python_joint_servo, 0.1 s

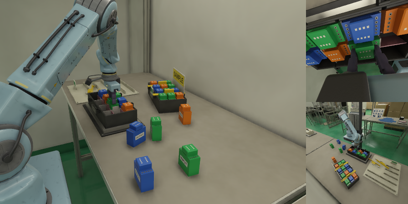R joints -27 47 34 90 -48 62 55, 439 423 88, 0 0 -100, 0 -100 0, 35. Torso joints 530. Base. Camera 166 -471 441, 45 81 -38, 88 -48 1
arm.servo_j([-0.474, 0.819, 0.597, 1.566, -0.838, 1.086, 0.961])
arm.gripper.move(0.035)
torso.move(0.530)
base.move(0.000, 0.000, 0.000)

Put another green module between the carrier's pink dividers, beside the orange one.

arm.servo_j([-0.477, 0.827, 0.591, 1.569, -0.839, 1.072, 0.970])
arm.gripper.move(0.027)
